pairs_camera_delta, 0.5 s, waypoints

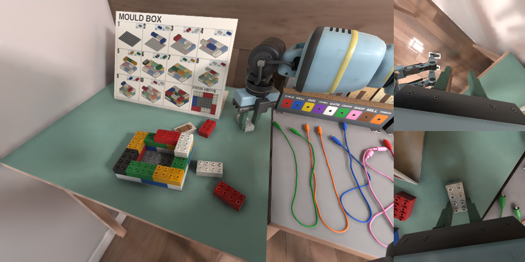R 161 -21 528, 0 72 70, 97 -18 18, 31. L -439 108 204, 0 72 70, -15 -69 71, 41. Base. Head -11 44. Camera 370, 0 -72 -70

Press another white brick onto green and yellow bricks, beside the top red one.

R: position x=-19 y=-39 z=-45 rotation rx=-0.4 ry=-4.6 rz=-4.7 grip=-31 | base forward=+0 left=+0 turn_left=+0.0
